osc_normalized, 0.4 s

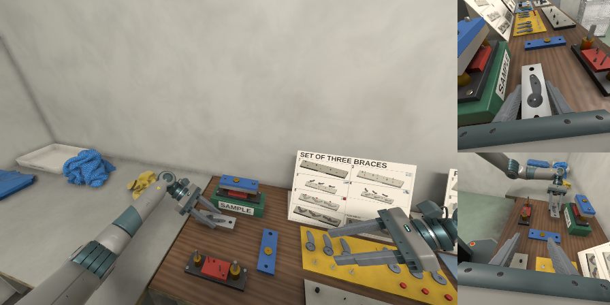R 433 -284 195, 22 79 -57, 96 -27 -1, 67. L 664 53 24, -24 -78 -57, -96 29 0, 56. Base. Camera 146 -2 639, 87 0 -49, 0 -100 0

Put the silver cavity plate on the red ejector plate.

[0.000, 0.002, 0.000, 0.000, 0.000, 0.000, -0.04, -0.338, -0.019, 0.318, 0.003, -0.002, 0.005, 0.29, 0.000, 0.000, 0.000]
